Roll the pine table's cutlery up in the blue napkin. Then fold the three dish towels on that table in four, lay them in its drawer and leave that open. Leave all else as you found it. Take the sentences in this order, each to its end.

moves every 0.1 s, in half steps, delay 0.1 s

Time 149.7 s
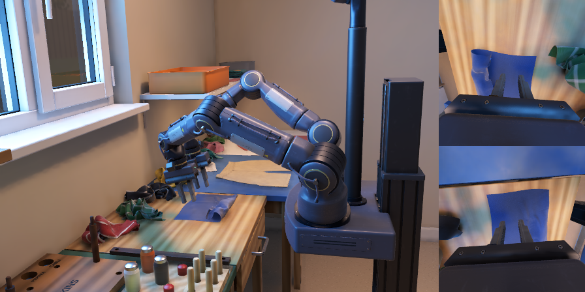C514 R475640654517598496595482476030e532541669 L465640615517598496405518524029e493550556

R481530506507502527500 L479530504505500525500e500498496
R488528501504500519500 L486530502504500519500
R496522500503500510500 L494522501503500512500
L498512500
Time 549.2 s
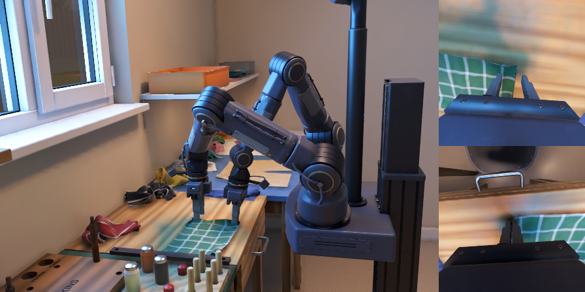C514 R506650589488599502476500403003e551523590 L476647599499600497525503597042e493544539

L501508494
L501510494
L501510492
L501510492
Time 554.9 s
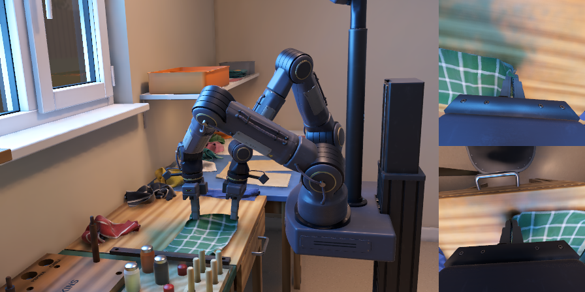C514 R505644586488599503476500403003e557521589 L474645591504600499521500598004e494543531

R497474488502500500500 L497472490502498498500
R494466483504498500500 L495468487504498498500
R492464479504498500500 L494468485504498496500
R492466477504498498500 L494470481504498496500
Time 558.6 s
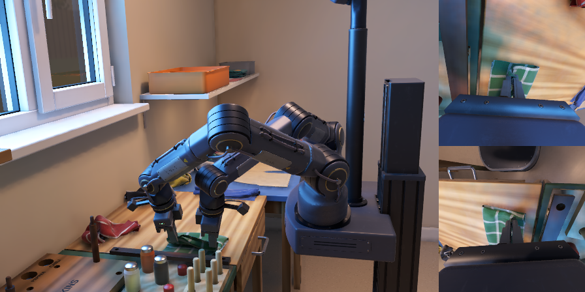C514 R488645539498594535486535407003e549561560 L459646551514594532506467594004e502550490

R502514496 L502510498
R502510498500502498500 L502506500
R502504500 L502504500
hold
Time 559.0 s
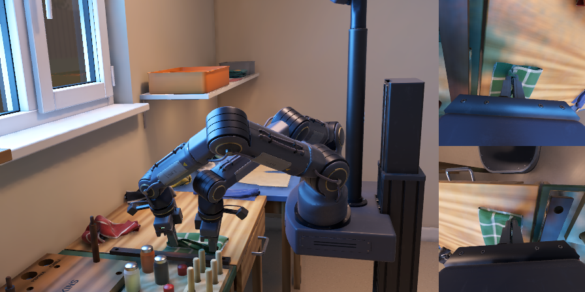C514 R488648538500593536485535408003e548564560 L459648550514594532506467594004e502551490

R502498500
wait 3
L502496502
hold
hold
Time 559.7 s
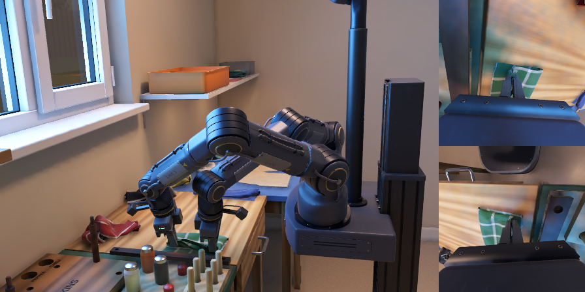C514 R488648538500593536485535408003e548564560 L459648551514594532506467594004e502551490

hold
R502498500498500500515 L502498500498500502514
R504496500496500502500 L502498500498500504500
L502498500498500504500
hold
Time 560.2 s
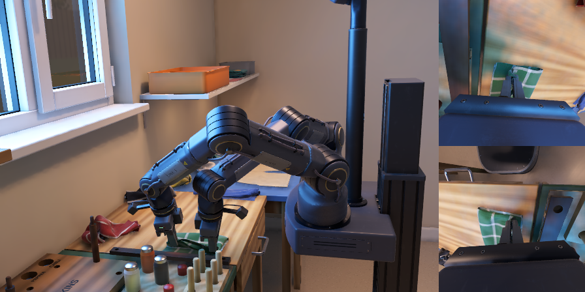C514 R489647538499594534485534407007e548562560 L459648550513594531506469595017e502550490

hold
hold
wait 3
R500500498494500501500 L500500496496500502500
R499500494490500503500 L499500490490500501500
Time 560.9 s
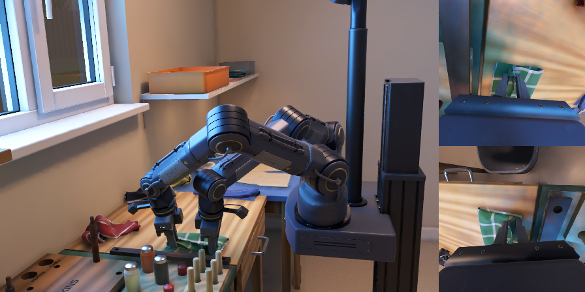C514 R489647538499594534485533407018e548562560 L459648550512595530506469595018e502550490

R499500492486500502500 L500502484486500502500
R499500488484500502500 L498502480483500504500
R498500484485500504500 L497500475485498504500
R498500482488500503500 L495498475490500503500
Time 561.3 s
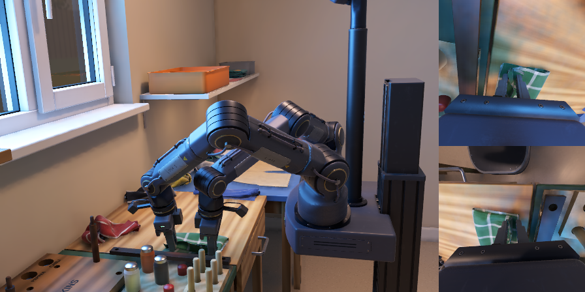C514 R488648535497597523485522404018e549558562 L458649546510597520507479598018e502547493

R498500482492500501500 L495500475492500501500
R496498483492500503500 L496498477492500501500
R500494486492500503500e504498498 L496494479492500503500
R501488490490500503503e506490501 L498488484490498503503
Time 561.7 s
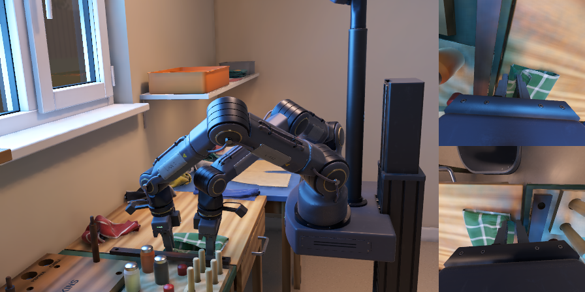C514 R487648531495599516484516402018e549557562 L457649541509599514507486599018e503545494

R502480496492498501503 L499480490492498501500
R504474500496500502500 L498474496494498501500
R504474502498500502500 L498474500
R504472502498500502500 L500474502498498500500
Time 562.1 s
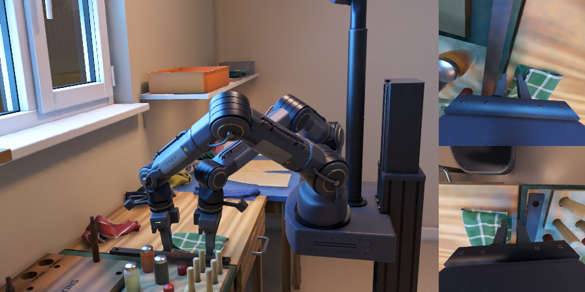C514 R487644530494599512484511402021e550553563 L456645538508599508505491599021e504542495

R504472502 L500472502498498500500
R504474502498500500500 L500472502498498500500
R504478502 L500478500
R504482502 L500484500
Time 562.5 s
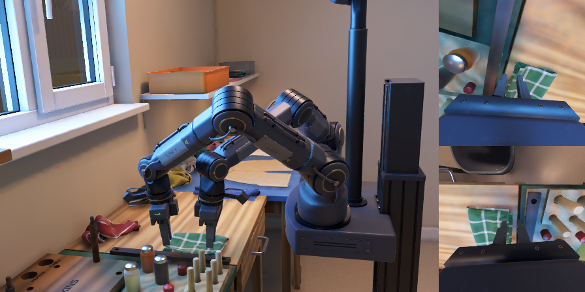C514 R487638530494599510484509402021e551549565 L456639539508599508504492600021e506540496

hold
hold
hold
R504490517498494500500 L500492500498494502500
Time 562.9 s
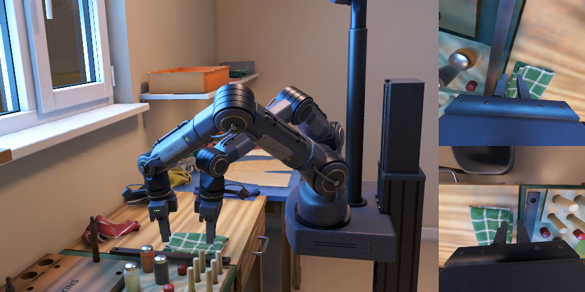C514 R487637530494599510484509402021e552549565 L455638538508599507504492600021e506539496

R504482533498484500503 L498484498498488502503
R505472549498476500500 L496476496498484504500
R504466559498470500500 L493472491498482504500
R501464563496468502500 L493470491498480502500
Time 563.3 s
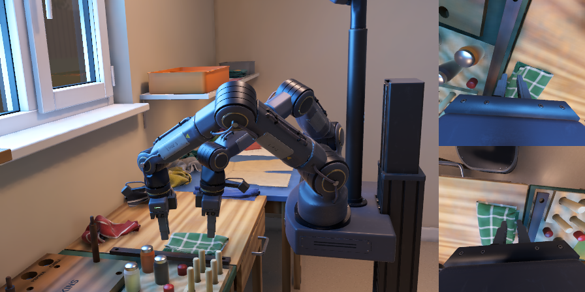C514 R488633538493599508498508400021e553539571 L454635537505600507495494600021e508536496

R499466562498468502500 L493472493498480502500
R495470560500466500500 L495474493498480504500
R494476554500466500500 L495476493498480504500
R491484547500468502500e494474536 L496478498498480504500
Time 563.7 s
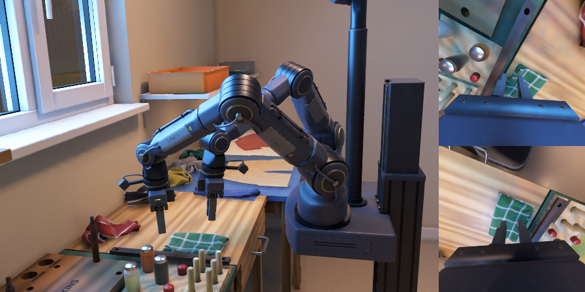C514 R487626551491599504523506403024e553528582 L453629536502600506480495598024e511533497

R487488545500468502500e493480531 L498480500498480502500
R483490544500466502500 L498480500498480502500
R480494540502466502500 L496482500498482504500
R476494540502468504500 L498484500498482504500
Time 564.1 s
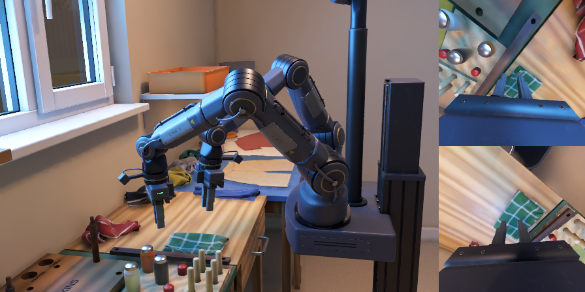C514 R483624561489599501547506412024e551525589 L451625535500600504465496594024e513530499

R471494541502468504500 L498484498500482504500
R469494541504466504500 L498484500500482504500
R467494541504466504503 L500484500500482502500
R466494538504468504500 L500486502500484502500
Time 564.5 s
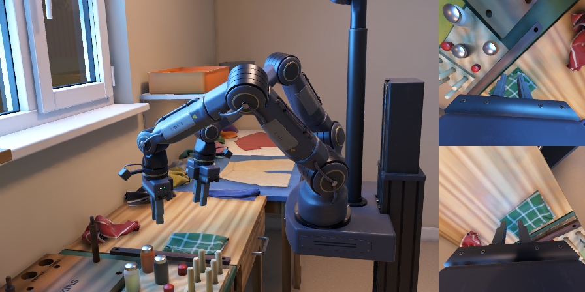C514 R477623569486599500567510427024e546523597 L451622535497600503453495588024e515528500

R462496538504468504500 L500486500498484504500
R462496536504468504500 L500488500498484504500
R460496534504468504500 L500488500500482502500
R458496532503468506500 L500488502502484502500
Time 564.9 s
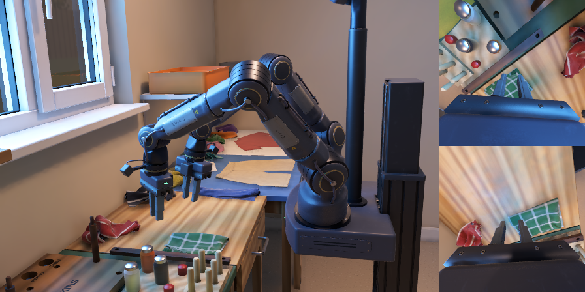C514 R467622578482598499584514448027e540525604 L450619535494600502441495580024e516526501

R461498528505468507500 L500490502500484502500
R461496526506468505500 L500490500500484502500
R459498522506466505500 L500490500502486504500
R458498520504468504500 L500492502502486504500
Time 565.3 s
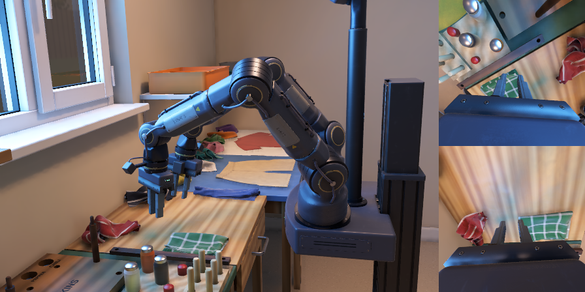C514 R459622583480598498593519468027e534527609 L449618534492600502433494574024e517525501

R460498516503468506500 L500492502500486502500
R460500514505468507500 L500494502500486500500
R460504512505468507500 L500494502502486502500
R463506508506468505500 L502494502502488502500
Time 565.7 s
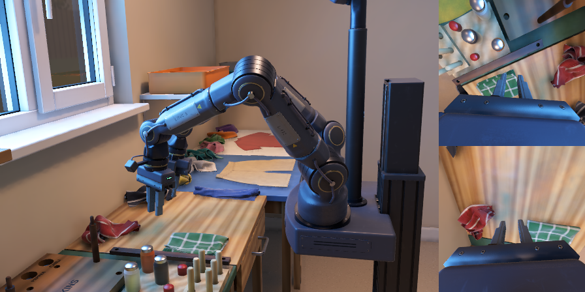C514 R449622586477597496597523493027e529532614 L449617535491600502425492566024e518524502

R463508510506468505500 L502492502502488502500
R461512508505468507500 L500494502502488502500
R461516508505468507500e473534505 L500494500502488502500
R461518506505468507500 L502494500502488502500
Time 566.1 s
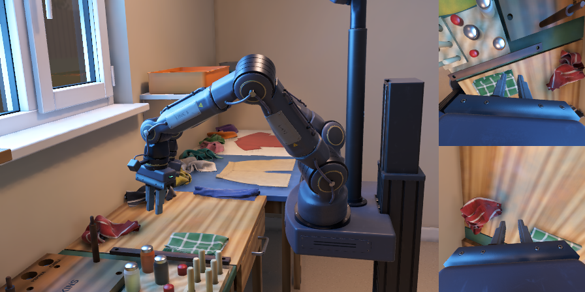C514 R440625588474596494595526518027e523539616 L449616535489599502420490559024e519523502

R461520506505470507500 L502494502502488502500
R461522504505470507500 L500494504502488500500
R460522502505468507500 L500496502502488500500
R460524500505468507500 L502496500502488502500
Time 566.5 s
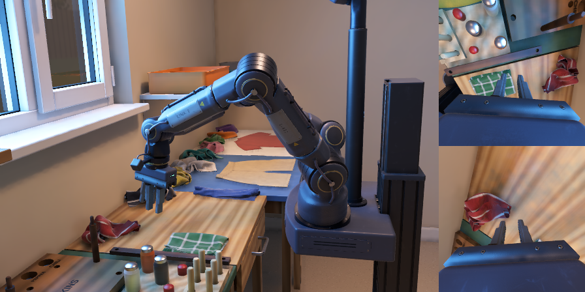C514 R431630589472596492587529541027e517548617 L448615535488599503415488551024e519523503

R460526498505468509500 L502496500502490502500
R460526496505468509500 L502496502502490502500
R460526496505470507500 L500498502502490500500
R466522494505476507500 L502498502500492500500
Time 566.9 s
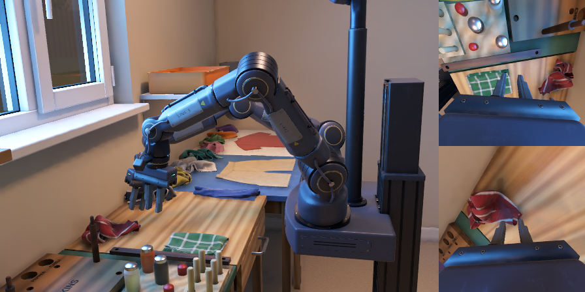C514 R422636588469595489572531562027e511561617 L448614535486599503411486544024e520522503

R476516495504484504500 L502498500500494500500
R490506499502492504500
hold
R502496500
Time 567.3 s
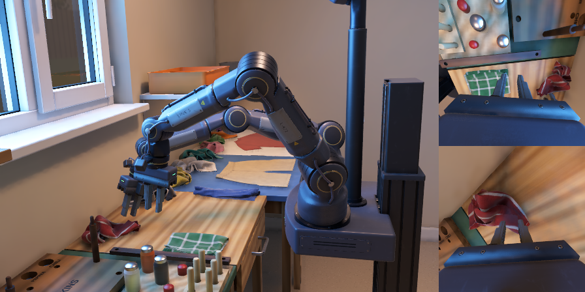C514 R417639587468594488565531570027e510566616 L448614535487599503409487540024e520522503

hold
hold
hold
R504502502
R504508502
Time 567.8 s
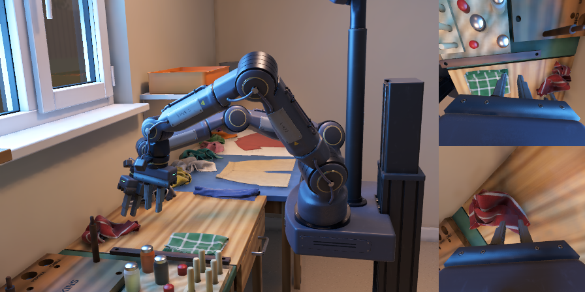C514 R417639587468594488565531570027e510566616 L448614535487599503409487540024e520522503

R504510502
R504510500
R502508502
R502510502
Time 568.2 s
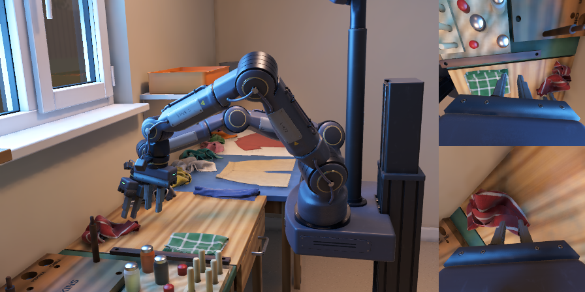C514 R417642587468594488565531570027e509567616 L448614535487599503409487540024e520522503

R504510502
R504510502
R504508502500498498500
R504508500
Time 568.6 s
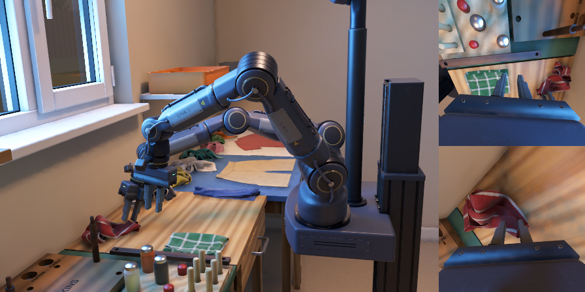C514 R417644587468594488565531570027e509569616 L448614535487599503409487540024e520522503

R504510500498500500500
R502510502
R502510502
R502508502
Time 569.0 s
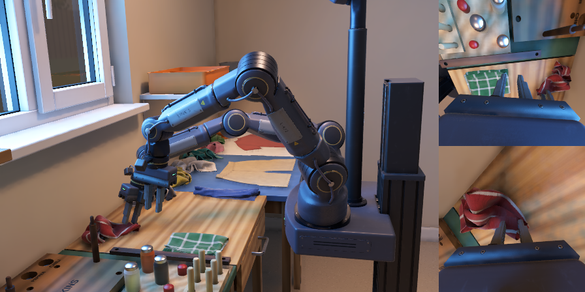C514 R417647587469594487565531570027e509571617 L448614535487599503409487540024e520522503

R504508502
R504508502
hold
hold
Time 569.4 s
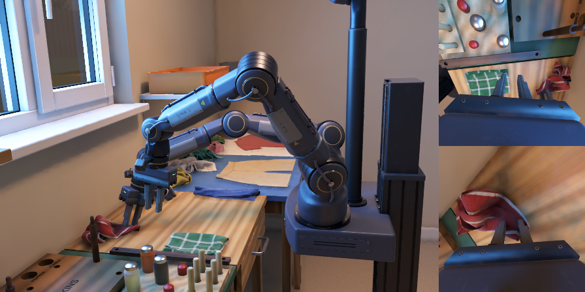C514 R417649587468594487565531570027e508571617 L448614535487599503409487540024e520522503

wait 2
R502500500
hold
R502500500500500500493
hold
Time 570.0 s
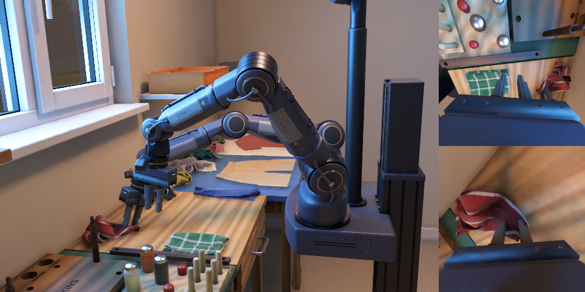C514 R417649587469594487565531570027e508572616 L448614535487599503409487540024e520522503

hold
hold
R504498502500500500496
hold
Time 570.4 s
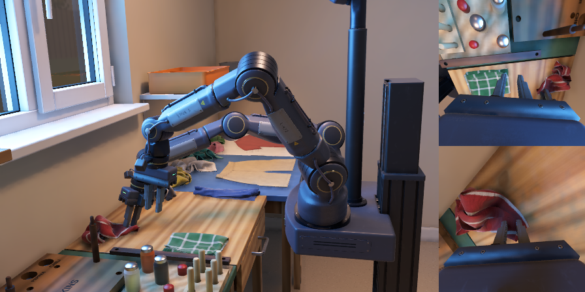C514 R417649587469594487565531570016e508572616 L448614535487599503409487540024e520522503

R502498500500500502495
hold
R502498500500500500495
R502500502500500500495
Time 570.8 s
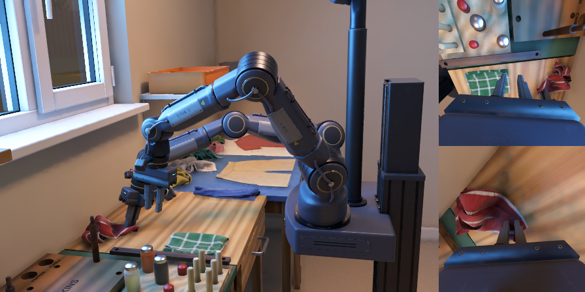C514 R417649587468594488565531570002e508572616 L448614535487599503409487540024e520522503

hold
R502500502
hold
hold
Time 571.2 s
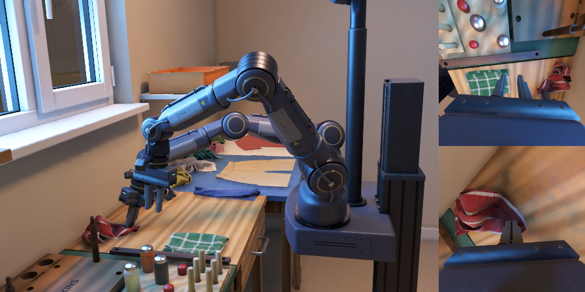C514 R417649587468594488564531570002e508572616 L448614535487599503409487540024e520522503

R502500500
hold
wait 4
R502500500
hold
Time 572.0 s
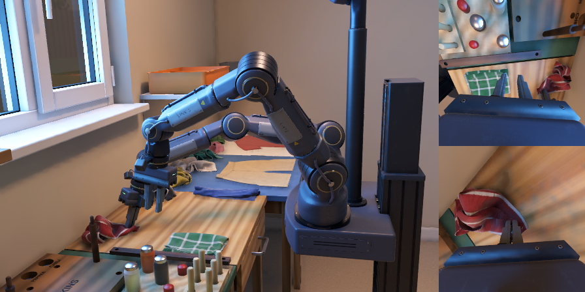C514 R417650587468594488564531570002e508573616 L448614535487599503409487540024e520522503

hold
hold
hold
hold
hold
hold
hold
hold
hold
hold
R502500502
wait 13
R504498500
hold
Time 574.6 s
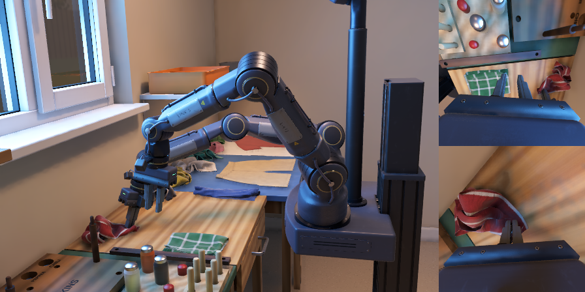C514 R417650587468594487565531570002e508573616 L448614535487599503409487540024e520522503

R502500500
hold
hold
hold
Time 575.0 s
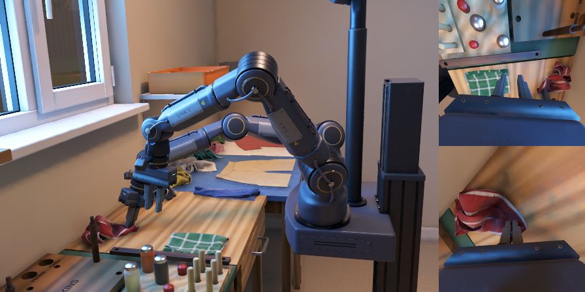C514 R417650587468594488564531570002e508573616 L448614535487599503409487540024e520522503

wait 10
R504486502
R508472505500502500500
R511456507500504498495
R517446510500508498500
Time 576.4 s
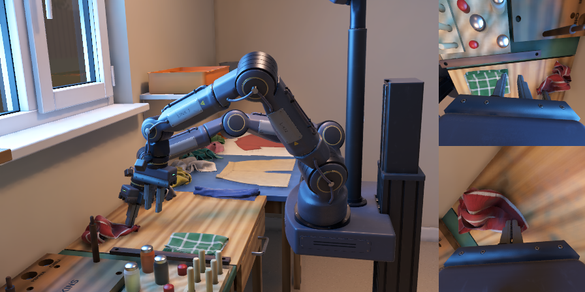C514 R418645588469594488566530569002e509568617 L448614535487599503409487540024e520522503

R525444515500512496500
R530448521499518494500
R534456524499520492500
R534462524499522492500
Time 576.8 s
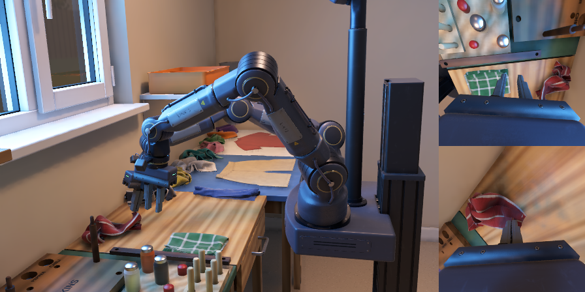C514 R424634591471595491575528560001e513556619 L448614535487599503409487540024e520522503

R534466524497524492500
R534470524497522492500
R536474524499522492500
R536478524499522492500
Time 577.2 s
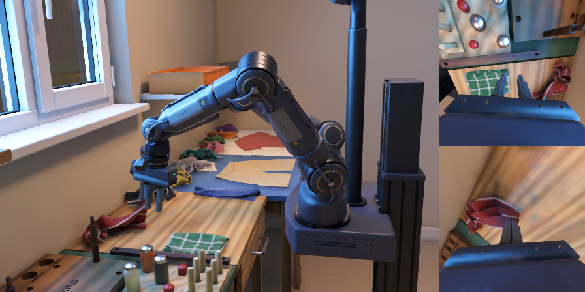C514 R431628596476597494586524546001e517547621 L448614535487599503409487540024e520522503

R535480526499524492500
R537482528499524492500
R539482530501524494500
R537484530501522494500
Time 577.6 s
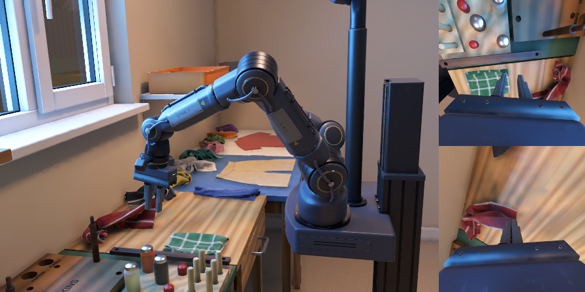C514 R438624602480598498594520529001e521539623 L448614535487599503409487540024e520522503

R539486530501524494500
R539488532501524494500
R539488532501524494500
R537492532501522494500
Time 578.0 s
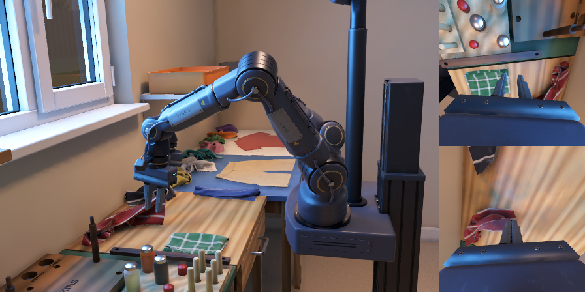C514 R446621609484599501598515512001e526533625 L448614535487599503409487540024e520522503

R531494526500518496500
R524496519500514498500
R515498512
hold
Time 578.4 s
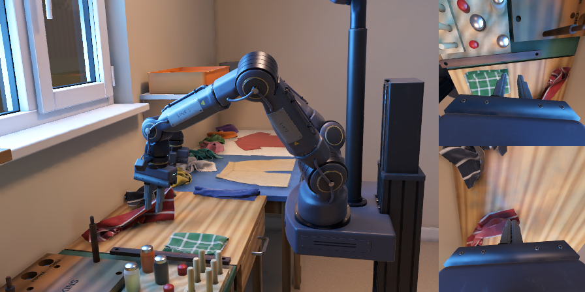C514 R451621613486599503599514502001e529530627 L448614535487599503409487540024e520522503

hold
hold
hold
hold
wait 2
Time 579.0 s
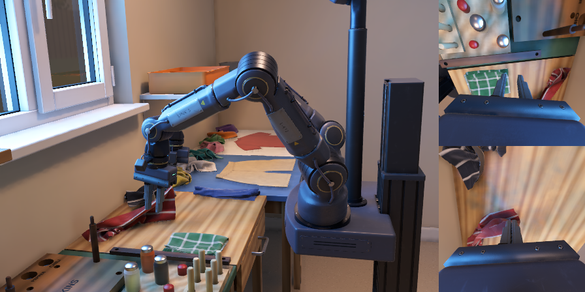C514 R451621613487599503599513502001e529530627 L448614535487599503409487540024e520522503

hold
hold
hold
hold
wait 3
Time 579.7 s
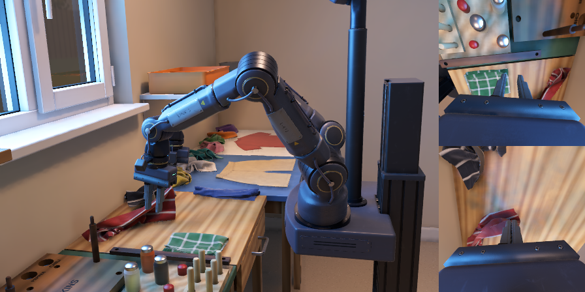C514 R451621613487599503599513502001e529530627 L448614535487599503409487540024e520522503

hold
hold
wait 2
R506486499500504500500
R510474497500506500500
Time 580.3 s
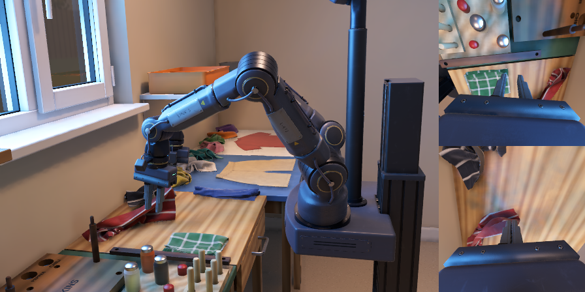C514 R451621613487599503599513502001e529529626 L448614535487599503409487540024e520522503

R517460494500508500500
R525452493500510500500
R529450489500512500500
R532450487498512500500
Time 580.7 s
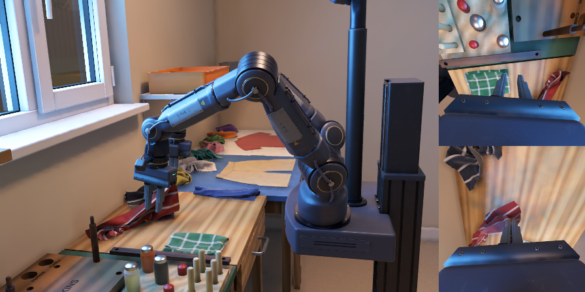C514 R455612611487599504599513495001e535524626 L448614535487599503409487540024e520522503

R536454488498514502500
R542458486498514502500e539472490
R544462483498512500500e539472490
R546466483498510500500
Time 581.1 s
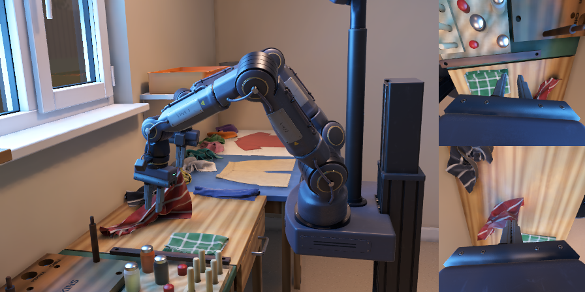C514 R463602608486599504598514485001e544518625 L448614535487599503409487540024e520522503

R548470483500510500500
R548476481500510500500
R542482484498508500500
R531488489498506500500
